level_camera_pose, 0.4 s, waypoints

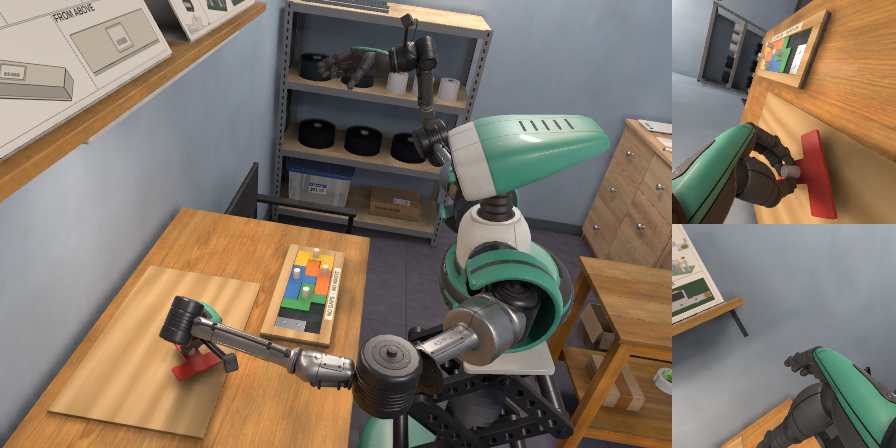R 44 361 1273, -72 49 -49, -61 -11 79, 96, tips 15 -12 123, 21 106 124, 4 106 125, -13 107 122, -28 104 102. L -195 771 749, -40 90 19, -43 0 -90, 8, tips 14 -34 125, 24 -60 125, 6 -54 125, -9 -40 60, -21 -40 55. Base. Camera 1684, 6 52 85, 99 -12 0
R511590568428549451439489579096t500500500i500500500m500500500r500500500l500500500 L451693437460590519457500410008t500500500i500500500m500500500r500500500l500500500 B500500500

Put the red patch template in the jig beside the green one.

L462683445460591513471501404000t501492498i499506499m500502499r499499498l500499498
